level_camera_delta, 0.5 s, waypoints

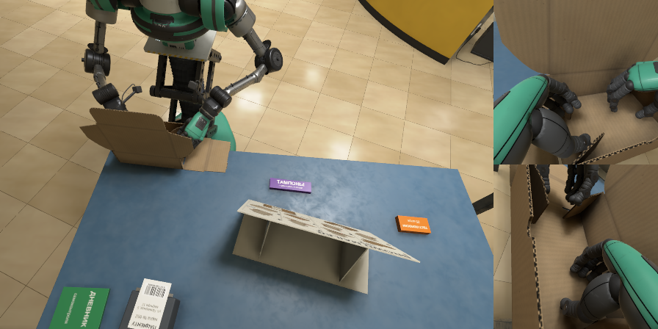R -359 832 584, -3 100 -7, 75 -3 -66, 40, tips 15 19 124, 21 74 125, 4 75 125, -12 75 121, -28 77 109. L -224 788 593, -71 70 2, 11 8 99, 40, tips 14 -20 125, 21 -74 126, 4 -74 125, -13 -75 122, -28 -77 109. Base. Camera 1631, 4 85 52, 100 -4 0

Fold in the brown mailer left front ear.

R500514501500500499499t503501501m500501500l500500500 L498490499501500500501t503501499i500500500m500500500r500500500l500500500 B500500500
